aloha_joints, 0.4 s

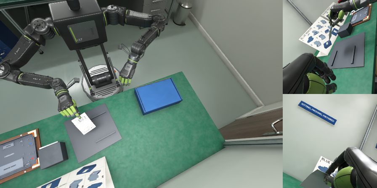R joints 68 56 -77 114 -19 -47 100, 613 -186 1026, 82 21 -54, 55 0 83, 0, tips 15 42 124, 16 54 125, 6 44 66, -10 42 59, -21 41 53. L joints 96 58 -88 115 87 -43 10, 486 114 1001, 17 -19 -97, -62 74 -26, 4, tips 15 -37 125, 21 -56 126, 4 -57 126, -13 -57 122, -28 -59 109. Torso joints 360. Base. Camera 861 -12 1740, -31 25 -92, 41 91 10
[1.670, 1.017, -1.538, 2.009, 1.520, -0.753, 0.178, 0.05, 0.015, -0.037, 0.125, 0.021, -0.056, 0.126, 0.004, -0.057, 0.126, -0.013, -0.057, 0.122, -0.028, -0.059, 0.109, 1.181, 0.979, -1.338, 1.994, -0.334, -0.820, 1.753, 0.00, 0.015, 0.042, 0.124, 0.016, 0.054, 0.125, 0.006, 0.044, 0.066, -0.010, 0.042, 0.059, -0.021, 0.041, 0.053, 0.360, 0.000, 0.000, 0.000]

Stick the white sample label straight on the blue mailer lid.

[1.668, 1.021, -1.538, 2.009, 1.524, -0.752, 0.173, 0.04, 0.015, -0.037, 0.125, 0.021, -0.056, 0.126, 0.004, -0.057, 0.126, -0.013, -0.057, 0.122, -0.028, -0.059, 0.109, 1.183, 0.976, -1.339, 1.995, -0.332, -0.824, 1.750, 0.00, 0.016, 0.045, 0.123, 0.017, 0.051, 0.124, 0.006, 0.044, 0.066, -0.010, 0.041, 0.059, -0.021, 0.041, 0.054, 0.360, -0.004, 0.072, -0.048]
